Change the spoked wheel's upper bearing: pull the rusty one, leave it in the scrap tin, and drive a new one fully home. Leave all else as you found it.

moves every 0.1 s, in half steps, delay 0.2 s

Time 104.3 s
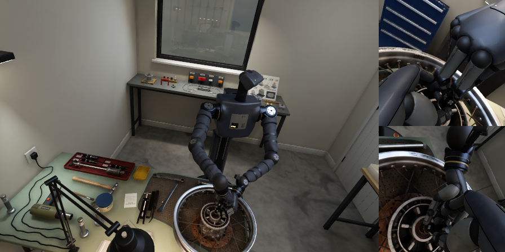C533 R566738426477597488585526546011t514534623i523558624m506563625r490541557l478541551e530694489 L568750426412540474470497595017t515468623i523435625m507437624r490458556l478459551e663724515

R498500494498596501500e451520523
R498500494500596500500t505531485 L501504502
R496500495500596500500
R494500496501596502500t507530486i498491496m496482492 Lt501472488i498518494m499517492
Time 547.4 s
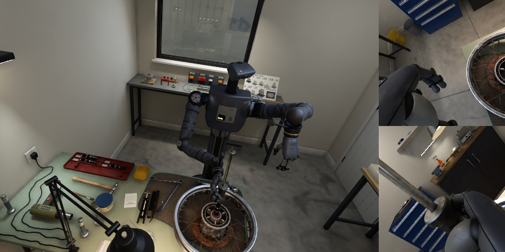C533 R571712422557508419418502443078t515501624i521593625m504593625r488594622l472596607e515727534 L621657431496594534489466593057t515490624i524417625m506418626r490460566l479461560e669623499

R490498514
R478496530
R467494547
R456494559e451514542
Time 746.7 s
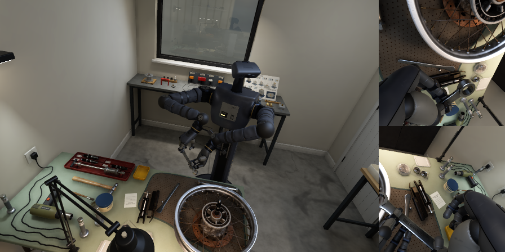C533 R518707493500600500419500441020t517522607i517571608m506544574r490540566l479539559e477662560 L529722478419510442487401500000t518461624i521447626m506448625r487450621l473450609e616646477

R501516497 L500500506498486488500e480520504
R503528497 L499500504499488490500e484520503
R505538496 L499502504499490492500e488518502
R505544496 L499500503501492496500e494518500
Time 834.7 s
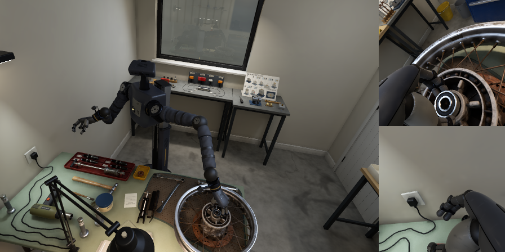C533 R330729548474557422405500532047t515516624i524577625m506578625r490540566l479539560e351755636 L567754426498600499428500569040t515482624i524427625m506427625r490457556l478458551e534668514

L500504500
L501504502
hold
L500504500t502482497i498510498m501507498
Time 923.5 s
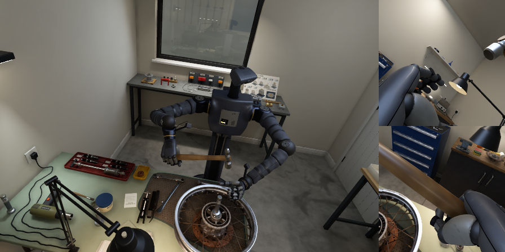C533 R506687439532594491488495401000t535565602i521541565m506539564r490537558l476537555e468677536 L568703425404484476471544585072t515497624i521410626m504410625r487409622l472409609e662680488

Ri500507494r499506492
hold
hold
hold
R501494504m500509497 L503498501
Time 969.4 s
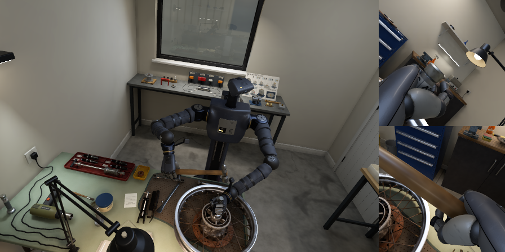C533 R508717440529596499488503401000t535564603i520540564m505539564r490537559l476537554e470698535 L550734420403492476474528593000t535435603i521458563m506460564r490463560l478465557e650711489

R491460505494500489500i500506492 Le496502499
R507642502509498547500i500506492
R506544498505498509500l502502500 Lt499499498
R494346494488500445500
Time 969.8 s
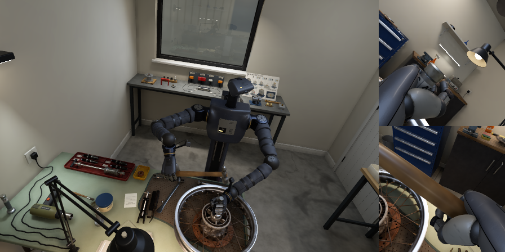C533 R508718440527596499487503401000t535564603i520539562m506539564r490538560l477538554e469697535 L550734421403493475474527593000t535434602i521458563m506460564r490463560l478465557e650711489

R492458503496502487500i501506493l502501500 Ll499495490
R506644506509500547500e515530487 L500504506
R504546501505498509500i501507494m500509497e499506503 Lt499499500
R494324494486500437500i500507494r500505492l502501500 Li499500500
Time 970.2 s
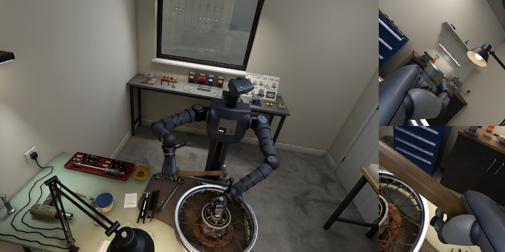C533 R508718439528596499487503401000t535564602i520540562m506539564r490538560l477538555e470698535 L550734421403493475474527593000t535434601i521458563m506460564r490463560l478465557e650711489

R487316504484500440500
R493418511491498472500
Ri500507494
Rl501501500
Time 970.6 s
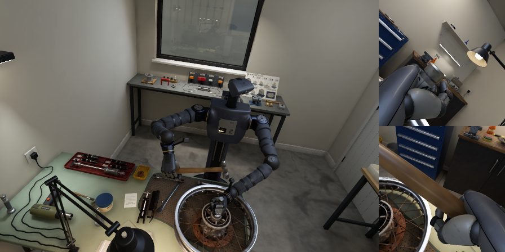C533 R508705439541591496489501401000t535564602i520540563m506539564r490538559l477537555e469695535 L550734420403493475474527593000t534435601i520458564m506460564r490463560l478465557e650711489

Ri500507494 L501504497l500495490
Rm499509496 Lt500499500i501500500
hold
R497498499 L501504497
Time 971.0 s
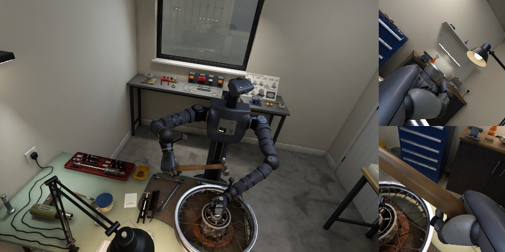C533 R508705440542591497489501401000t535564602i520540564m506539565r490538559l477537555e469695536 L550734420403493475474527593000t534435601i520458564m506460564r490463560l478466557e650711489

R503576497504502520500
R511714494516502566500e516544486 Lr498494491
R509660497514498548500 Lt499498499
R497410499493498466500
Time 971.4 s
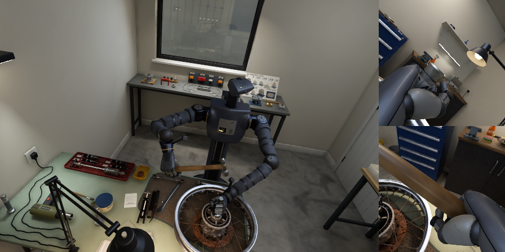C533 R508711440536593497488502401000t535564602i520540564m505539564r490538559l477537555e469696536 L550734420403493475474527593000t534435602i521458564m506460564r490463560l478465557e650711489

R489378506491500461500
R501580504503502528500i500506492e508512491 Lr499494491
R508626499510500537500i501507494 L500504500i500501499
R499420496496498468500
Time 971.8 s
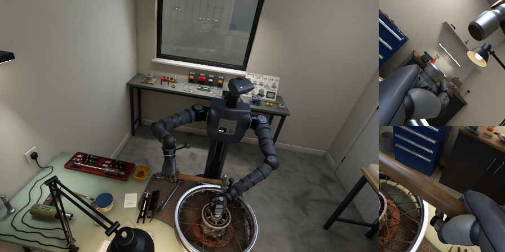C533 R507715440531595499488503401000t535565602i520541564m505540564r490538558l477537555e469697535 L550734420403493475474527593000t534435602i521458564m506460564r490463560l478465557e649711489

R491378499491500459500i501507495l501502499
R501580504502500527500l501502499 Ll499495490
R507626502510498537500 L501504502
R501420496496500468500e489482512
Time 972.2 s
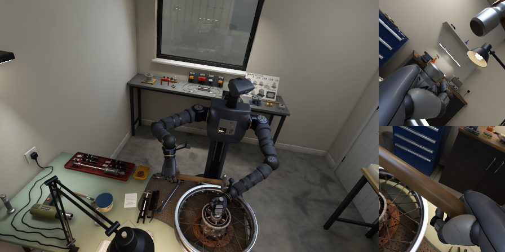C533 R508715439531595499488503401000t535565602i521541564m505540564r490537558l477537555e469697535 L550734420403493475474527593000t534435602i521458563m506460564r490463560l478465557e649711489

R494380500491500461500i500507495e484470516 Lt500498498
R503580503503500528500i500506492e510516491 L501504504i500500499
R507628502510498537500e511528490
R499420496496498468500i500507496e489482512
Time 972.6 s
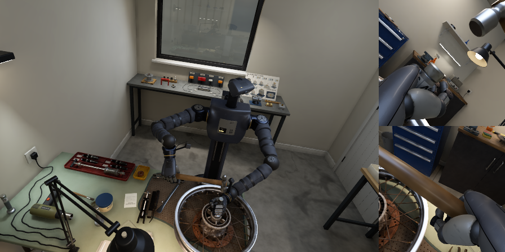C533 R508715439531595499488503401000t535565602i521541564m505540564r490537558l476537555e469696535 L550734420403493475474527593000t534435602i521459563m506460564r490463560l478465557e649711489

R488302502484500434500l502501499
R492366509487500454500 L501504504
R497470505 Li499499500
Rm500509496r500506494
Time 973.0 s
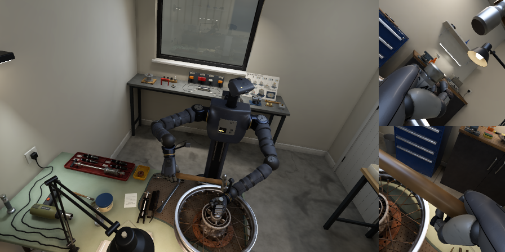C533 R508709439538593497488502401000t535565602i521541565m505540565r490537558l476537554e469695536 L550734420403493475474527593000t535434601i521458563m506460564r490463560l478465557e649710489

Ri499506492
hold
Lt499499500l500495490
Rr499507494
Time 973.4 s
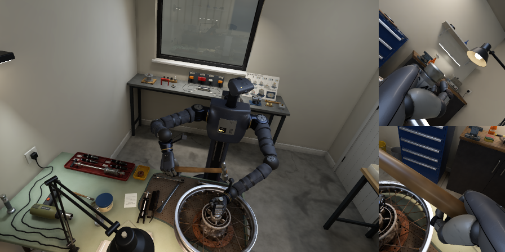C533 R508705440543590497489502401000t535565602i521541566m506540565r490537558l476537554e469695536 L550734420403493475474527593000t535434601i520458564m506460564r490463560l478466557e649711489

R503524497501500504500i500505491
R509644495510500543500 Li501501499
R511726494515500571500e520550483
R504550499504500511500e500506500
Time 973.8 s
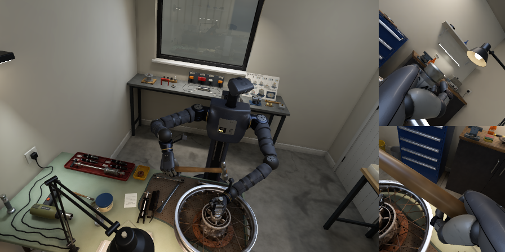C533 R508707440540591498489502401000t535565602i520541566m506540565r490537558l476537554e469695536 L550734420403493475474527593000t534435602i520457564m506460564r490463560l478465557e649711489

R492344503487500447500 Ll499495490
R493462504497500491500
R506644500509498547500m500508495
R505548496505498509500i500507494e501510502
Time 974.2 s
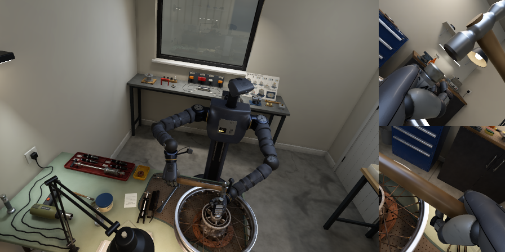C533 R508718439531595500488504401000t535564602i520541565m506540565r490538558l477537554e469697535 L550734420403493475474527593000t534435602i521458563m506460564r490463560l478465557e649711489

R494348496489500447500l502501500e481462519
R493460504496502489500i500507493 Lt499498498r499494491
R508644504509500547500r500506494 L501504502
R506546498505498509500
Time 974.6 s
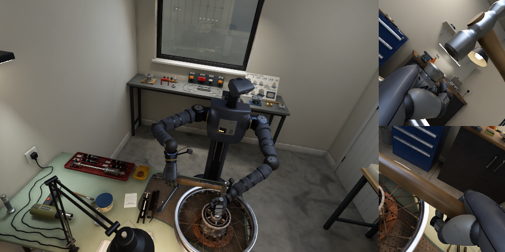C533 R508718439531595500488504401000t535564602i520541565m506539564r490538558l477537554e469697535 L550734420403493475474527593000t534435602i521458563m506460564r490463560l478466557e649711489

R494348494489500447500i500507494e483468518 Ll500495490
R493462504496500489500i500507494l501501500e494486506
R506644504509498547500e516528484 Lt500499499
R504548499505498509500m499509498e501514502
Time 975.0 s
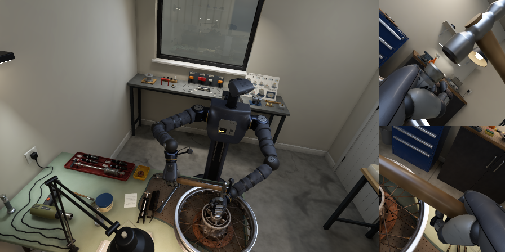C533 R508718439531595500488504401000t535564602i520541565m506539564r490538557l478537554e469697535 L550734420403493475474526593000t534434601i521458563m506460564r490463560l478466557e649711489

R494350494489500447500l501501500e483472518
R494462502496502489500i501507495r500504494e495488504
R508646504509500547500r500505495 Lt499499500
R504548499505498509500i501507496 Li499500500
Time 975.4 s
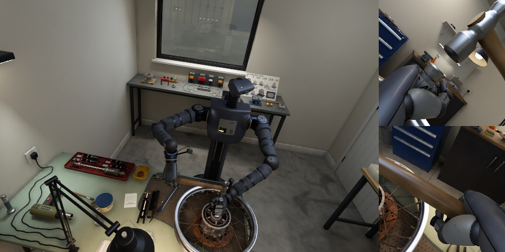C533 R508717439531595500488504401000t535565602i520541565m506540564r490538557l478537554e469697535 L550734420403493475474526593000t535435601i521458563m506460564r490463560l478465557e649711489

R496348495488500445500
R495460504496502489500r500504493e494486506 L503504501
R505646503509500547500
R504550499505498509500 Lt500498499
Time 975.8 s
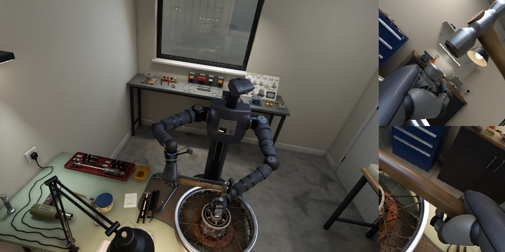C533 R508717439531595500488504401000t535565602i521542566m506540565r491538558l478537555e469697535 L550735420403493475474526593000t534435602i520458564m506460564r490463560l478465557e649711489

R496348495488500445500 Li501499500
R495460504496500489500i500507494e494488506
R505646503509498547500e516528484
R504550499506498511500e501512502
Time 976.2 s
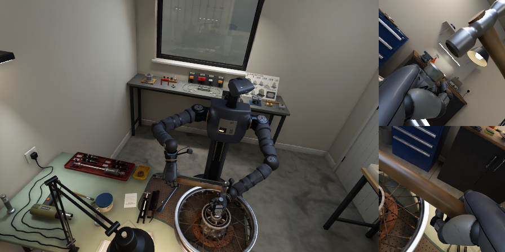C533 R508717439531595500488504401000t535565602i521541566m506540565r490537558l477537555e469697535 L550735420403493475474526593000t534435602i520458564m506460564r490463560l478465557e649711489

R496348495487500447500e481466519
R494462502497500491500 Li500501500
R505644503509500547500i500506492l501502499
R504548499505498509500m499508495
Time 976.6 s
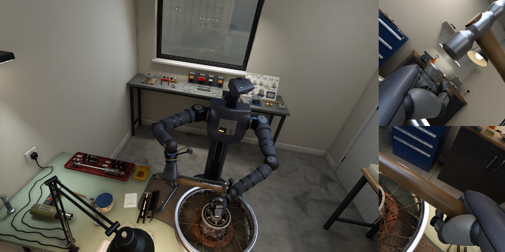C533 R508718439531595500488504401000t535565602i520541567m505540565r490537559l477537555e469696536 L550735420403493475474526593000t534434602i521457564m506460564r490463560l478465557e649711489

R494346496489500447500 Ll499495490
R495462504497502491500r500504492e494486506 L503504501
R507646502509500547500e516526484
R504548499505498509500i501507494e501512502
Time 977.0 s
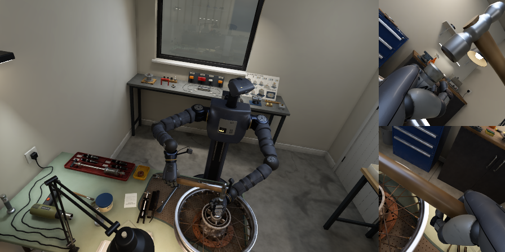C533 R508718439531595500488504401000t535565602i520541567m505540565r491537558l477537554e469697535 L550735420403493475474526593000t535434602i521458564m506460564r490463560l478465557e649711489

R494348496487500447500e481468519
R494462502497500491500e496492506 Li500501499
R508644504509498547500i500506492m500508495e517530482 L501504502l500495490
R506548498505498509500r500505492 Ll500495490
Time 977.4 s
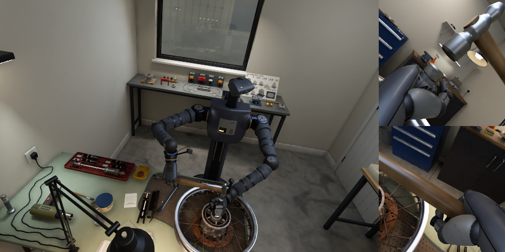C533 R508718439531595500488504401000t535564602i521541566m505540565r490537558l477537554e469696536 L550735420403493475474527593000t535434602i521458564m506460564r490463560l478466557e649711489

R494348496489500447500
R492462503497500491500 Lt499499499
R507644502509498547500e516526484
R506548498505498509500
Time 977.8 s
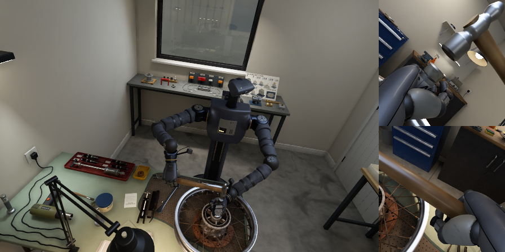C533 R508718439531595500488504401000t535564602i521541566m506539565r491537558l477537554e469697535 L550735420403493475474527593000t535435602i521458563m506460564r490463560l478466557e649711489

R494348496487500447500
R492464503497502491500i500507494 Li499500500
R507646502509500547500r499506494l502501500e517526482
R506548498505498509500
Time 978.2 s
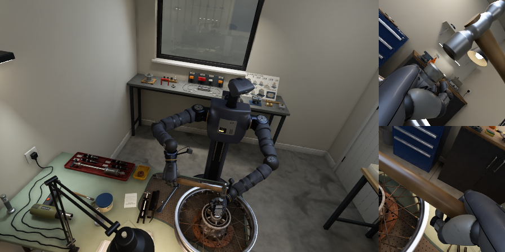C533 R508718439531595500488504401000t535564602i521541566m506540565r491537558l477537554e469696536 L550735420403493475474526593000t534435602i521459563m506460564r490463560l478466557e649711489

R494324496486500439500 Li500499499
R485320507485502442500
R494420508491498472500 Lt500498499
Rm499508494 Li501500500
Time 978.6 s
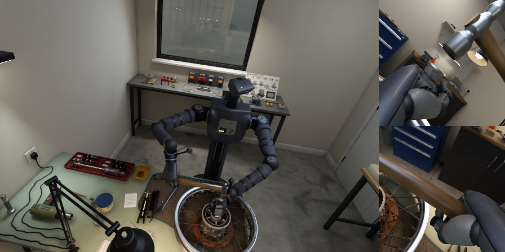C533 R508716439533594500488504401000t535564602i521541567m506540566r490537558l477537554e469696536 L550735420403493475474526593000t534435602i520458564m506460564r490463560l478466557e649711489

Ri500507492r500506493
hold
hold
R498496501
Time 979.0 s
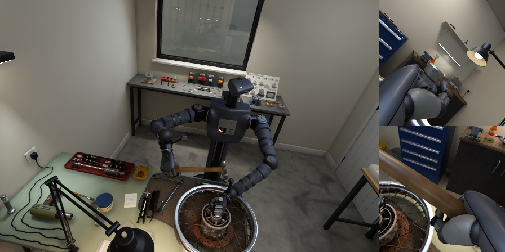C533 R508706439543590497489501401000t535564602i521541566m505540565r490537559l477537554e468695536 L550735420403493475474527593000t534435602i521458564m506460564r490463560l478466557e649711489

R499498498
R499498498i499507491
hold
Rr499507493l501502500
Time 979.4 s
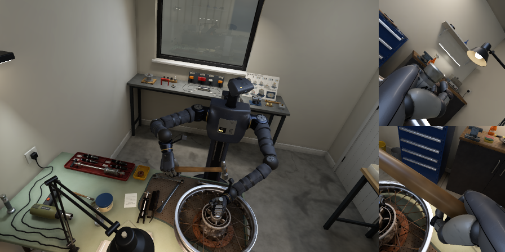C533 R508706440542591497489501401000t535564602i521541566m505539565r490537559l477537554e468694536 L550735420403493475474527593000t535435602i521458564m506460564r490463560l478466557e649711489

hold
hold
R499502498
R505580496505502522500r500507494 L503504501
R513716494516502566500i500506491m500508494e519542481 Lr498494490
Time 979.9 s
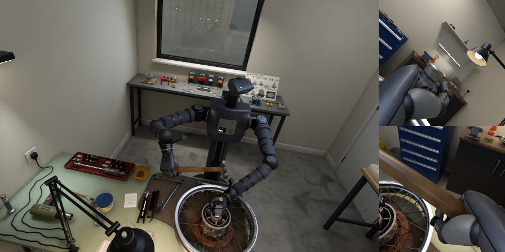C533 R508706439542591497489501401000t535564602i520541565m505539565r490537559l476537555e468694536 L550735420403493475474527593000t535435602i521458564m506460564r490463560l478466557e649711489

R509658497514500548500i500506492e515530487
R497408499493498466500l502502499e488482515
R489378506491498461500e483474518 Lt499499499
R503580501503500528500i501507490e510518491 Li499501499l499495491
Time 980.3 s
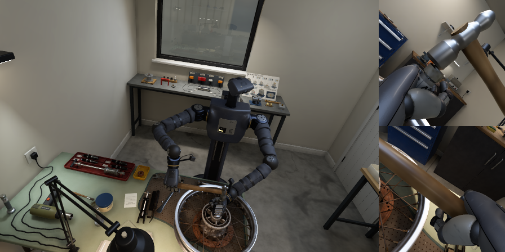C533 R509733439516599503487505401000t535564602i520540563m505539564r490538559l476537555e471700534 L550735420403492476474528593000t535435602i521458564m506460564r490463560l478465557e649711489

R510626499510498537500e511528490
R501418496494498468500i501507496l502501499e489486512
R490374501491502461500i501507495r500505494e484470516
R501580504505502528500i500506493e511512488
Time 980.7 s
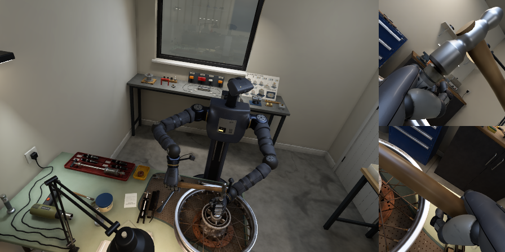C533 R508733439516599503488505401000t535564602i520540562m505540563r490539558l477538554e471700534 L550735420403492476474528593000t534435602i520458563m506460564r490463560l478465557e649712489

R508628499510498537500i500507495 L502504499
R501420496493498466500i500507495 Li501500500r499494490
R492376501491500459500i500507495m500508497r500504495l501501500 Lt500498499l500495490
R501580504505500528500i500506493m500508496 Li501499500
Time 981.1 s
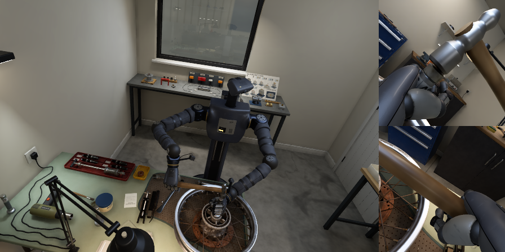C533 R508733439515599503488505401000t535564602i520540562m505540563r490539558l478538554e471699534 L550735420403492476474528593000t534435602i520459563m506460564r490463560l478465557e649712489

R508628499510500537500i500507496
R501420496494500468500i500507496e487480513
R494374500491500461500i501507496m500508497
R502580506505500528500r500504495
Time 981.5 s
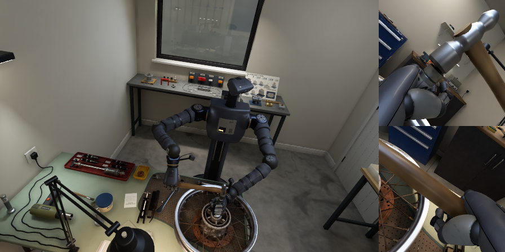C533 R508733439516599503488505401000t535564602i520540562m505540563r490538558l478537555e471700534 L550735420403492476474528593000t535435602i521458564m506460564r490463560l478465557e649712489

R509630501510498537500 Lr500494490
R501424496496498468500i500507496m500508497e488484515 Li499500499
R494376500491500459500
R503580503505500528500l501502499
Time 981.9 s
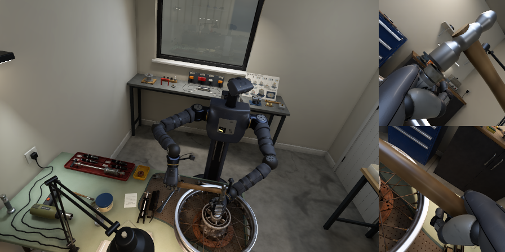C533 R508733439515599503488505401000t535565602i521541563m506540564r490538559l478537555e471700534 L550735420403492476474528593000t535434602i521458564m506460564r490463560l478465557e649712489

R509630501510498537500m499508496 Li500501500
R501424496496500468500e488484515 L501506491
R492380503491500461500
R503582503505500528500i500506492l501502499
